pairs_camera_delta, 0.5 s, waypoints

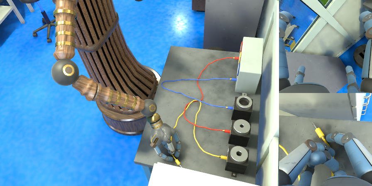R 168 312 1325, 45 86 24, -30 -11 95, 0, tips 0 18 152, 17 -1 179, 0 -24 109, -16 -1 179. L 491 -769 1575, 85 50 18, -36 79 -50, 195, tips 0 110 179, 110 0 179, 0 -110 179, -110 0 179. Camera 1282, -15 -58 -80

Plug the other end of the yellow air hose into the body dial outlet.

R: position x=+1 y=+2 z=+2 rotation rx=+0.1 ry=-0.1 rz=+0.0 grip=+1 thumb thumb_x=+0 thumb_y=+6 thumb_z=-8 index index_x=-19 index_y=+2 index_z=-12 middle middle_x=+0 middle_y=-2 middle_z=+4 ring ring_x=+20 ring_y=+2 ring_z=-12 | L: position x=+0 y=+1 z=-1
